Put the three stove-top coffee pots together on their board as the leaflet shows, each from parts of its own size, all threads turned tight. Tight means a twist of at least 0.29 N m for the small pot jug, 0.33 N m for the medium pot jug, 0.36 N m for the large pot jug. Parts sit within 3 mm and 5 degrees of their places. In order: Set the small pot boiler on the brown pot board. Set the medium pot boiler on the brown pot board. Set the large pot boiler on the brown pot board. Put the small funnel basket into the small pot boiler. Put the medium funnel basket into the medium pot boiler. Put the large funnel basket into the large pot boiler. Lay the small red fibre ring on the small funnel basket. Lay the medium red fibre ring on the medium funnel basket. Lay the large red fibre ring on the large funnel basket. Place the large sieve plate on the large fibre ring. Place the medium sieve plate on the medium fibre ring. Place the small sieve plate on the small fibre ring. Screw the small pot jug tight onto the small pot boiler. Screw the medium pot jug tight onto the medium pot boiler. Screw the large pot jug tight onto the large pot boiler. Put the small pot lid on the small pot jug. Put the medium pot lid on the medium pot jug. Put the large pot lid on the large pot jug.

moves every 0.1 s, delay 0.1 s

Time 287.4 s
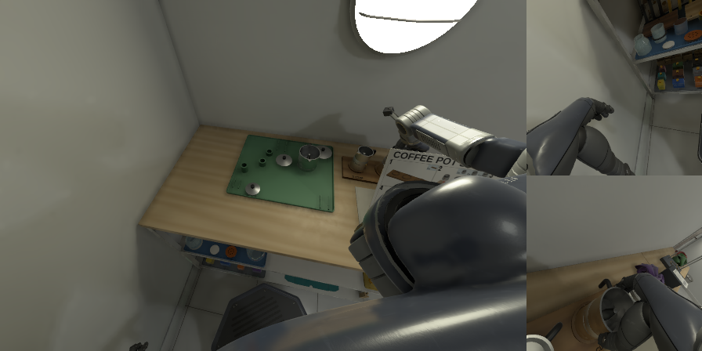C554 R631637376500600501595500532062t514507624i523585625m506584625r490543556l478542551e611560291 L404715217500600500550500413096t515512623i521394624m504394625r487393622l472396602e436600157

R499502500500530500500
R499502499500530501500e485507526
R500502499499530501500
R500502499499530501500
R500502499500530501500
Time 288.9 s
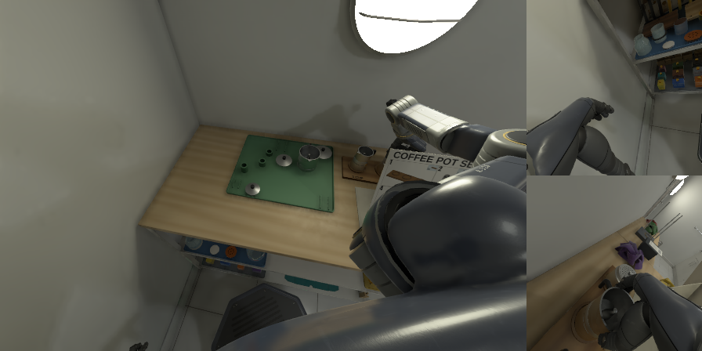C554 R631637376500600500600500503062t514507624i523585625m506584625r490543556l478542551e605562301 L404716217500600500550500413096t515512623i521394624m504394625r487393622l472396602e436600157

R500497498500471501500e513494474
R499498498501471501500
R499499498501474500500
R499502498500484500500
R499505499500497500500
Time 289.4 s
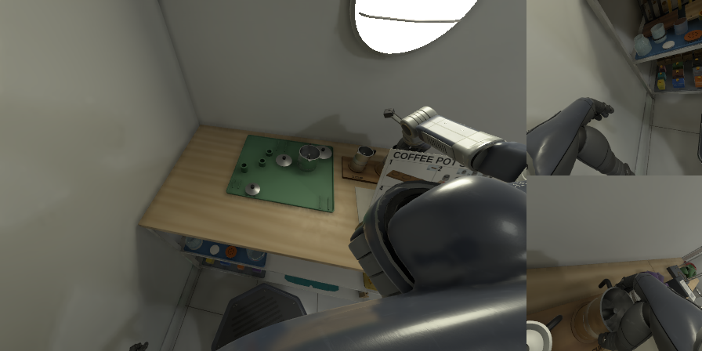C554 R631637376500600500586500551062t514507624i523585625m506584625r490543556l478542551e612560288 L404716217500600500550500413096t515512623i521394624m504394625r487393622l472396602e436600157

R499504499500512500500e496500512
R499502499500524501500e492500522
R499502499500529501500
R499502499500530501500
R499502499499530501500
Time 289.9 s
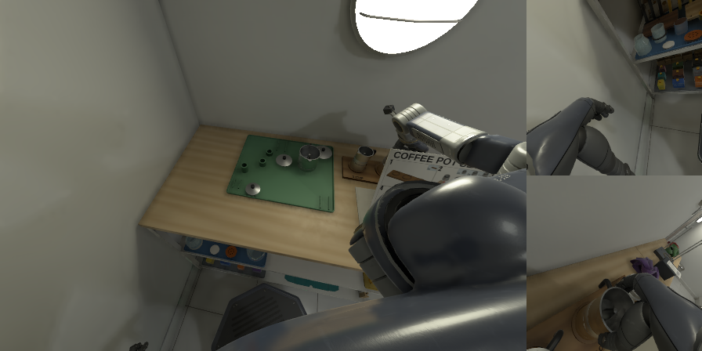C554 R631638376500600501598500522062t514507624i523585625m506584625r490543556l478542551e610561294 L405716217500600500550500413096t515512623i521394624m504394625r487393622l472396602e436600157

R499502499499530501500
R499502500499530500500e481508529
R499502499499530500500t505546489
R499502499500530501500
R499501499500528501500
